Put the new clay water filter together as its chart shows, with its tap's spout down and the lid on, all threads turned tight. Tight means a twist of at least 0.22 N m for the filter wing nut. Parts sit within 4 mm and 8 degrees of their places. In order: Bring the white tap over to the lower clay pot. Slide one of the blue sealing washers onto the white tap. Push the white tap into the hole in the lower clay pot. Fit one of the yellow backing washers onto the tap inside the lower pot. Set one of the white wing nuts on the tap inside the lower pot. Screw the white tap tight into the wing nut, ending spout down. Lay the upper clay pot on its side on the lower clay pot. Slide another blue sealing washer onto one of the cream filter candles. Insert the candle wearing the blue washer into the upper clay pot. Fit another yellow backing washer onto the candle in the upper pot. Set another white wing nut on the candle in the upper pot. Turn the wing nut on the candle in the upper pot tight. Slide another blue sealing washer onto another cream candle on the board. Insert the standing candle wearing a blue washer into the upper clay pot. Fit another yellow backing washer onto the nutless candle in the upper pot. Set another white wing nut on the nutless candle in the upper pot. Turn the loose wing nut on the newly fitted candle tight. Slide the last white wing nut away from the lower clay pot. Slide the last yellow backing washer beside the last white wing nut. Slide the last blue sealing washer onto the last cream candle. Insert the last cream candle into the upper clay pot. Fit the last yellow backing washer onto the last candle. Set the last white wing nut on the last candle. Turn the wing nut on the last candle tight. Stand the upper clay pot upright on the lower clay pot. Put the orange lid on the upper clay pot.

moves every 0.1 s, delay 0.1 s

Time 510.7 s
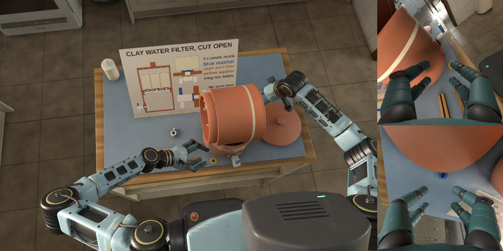C571 R578760370484595528416502446044t518470631i519530631m481530631r481469631e632706293 L514762308586548519490552415037t519526631i519474631m481474631r481526631e420690257

L518507489462480476500e514538475
L516506490467483479500e514533477
L513505492475488484500e512525482
L508504495484492489500e509517487
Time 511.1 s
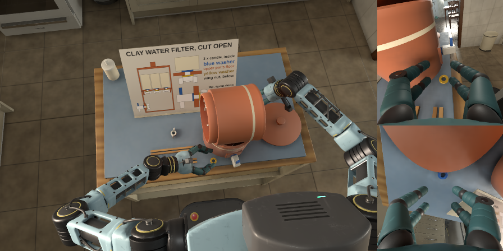C571 R578760370484595528416502446044t518470631i519530631m481530631r481469631e632706293 L520764305592533522519512403037t519526631i519474631m481474631r481526631e424702249

Le505510493
L502500498
hold
L500499499500500500500
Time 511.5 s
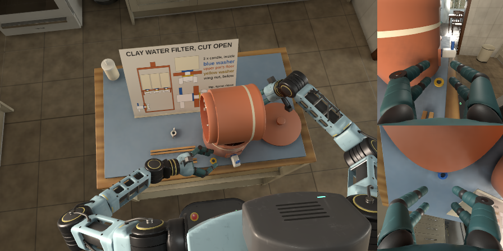C571 R578760370484595528416502446044t518470631i519530631m481530631r481469631e632706293 L522764304593529523524500403037t519526631i519474631m481474631r481526631e426706246

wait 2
Lt500495500i500505500m500504500r500495500
L501500499r500494500
L502501500500500501500t500495500i500505500m500504500r500494500
L503502500t500495500i500505500m500504500r500494500e504504499
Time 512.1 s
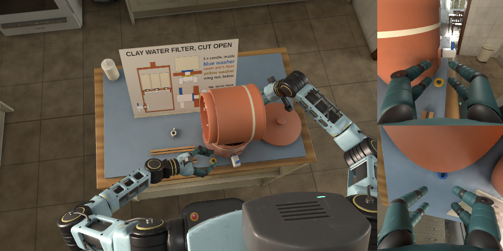C571 R578760370484595528416502446044t518470631i519530631m481530631r481469631e632706293 L522764304593529523524500403030t519523631i519477631m481476631r481523631e426706246

L503502501t500495500i500505500m500504500r500494500e505506498
L503503501499500500500t500495500i500505500m500504500r500494500e506507497
L504503500t500495500i500505500m500504500r500494500e505508498
L504504501t500495500i500505500m500504501r500494500e505507499
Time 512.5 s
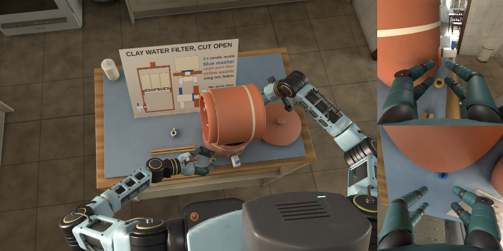C571 R578760370484595528416502446044t518470631i519530631m481530631r481469631e632706293 L523765305593530523524500403019t519517631i519482631m481480631r481516631e427708245

L504504501t500495500i500505500m500504501r500494500e505507499
L503503501t500495500i500505500m500505500r500494500
L503503501t500495500i500505500m500506500r500494500
L502503500t500495500i500505500m500506500r500495500
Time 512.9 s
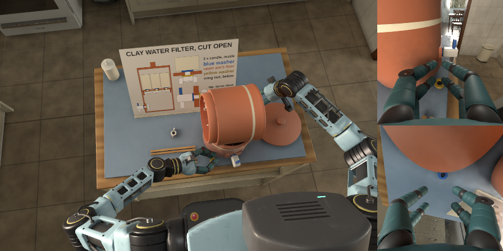C571 R578760370484595528416502446044t518470631i519530631m481530631r481469631e632706293 L524766306593530523524500403007t519511631i519488631m481485631r481509631e429710245

L501504500t500495500i500505500m500505500
L500505499i500505500m500506500
L500505499m500506500
L500504499t500496498i500506497m500506497r500494497
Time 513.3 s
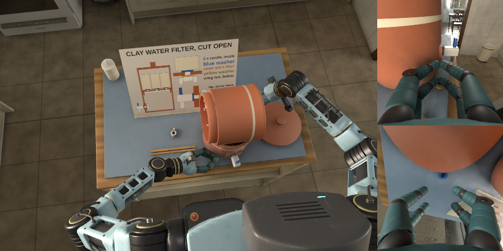C571 R578760370484595528416502446044t518470631i519530631m481530631r481469631e632706293 L524768306593530523524500403000t519506632i519492632m481491632r481505632e430711245

L501503499i500506497m500505497r500494497
L500503499
Lt500495498i500507497m500506497r500494497
L500502499m500506498
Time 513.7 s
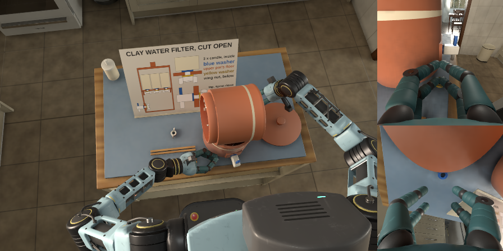C571 R578760370484595528416502446044t518470631i519530631m481530631r481469631e632706293 L524769306593529523524500403000t519505631i519493631m481492631r481505631e430712245

Lt500496499i500506498m500505498
L500501499
L500501499t500497498i500506497r500495498
L500501499i500506497
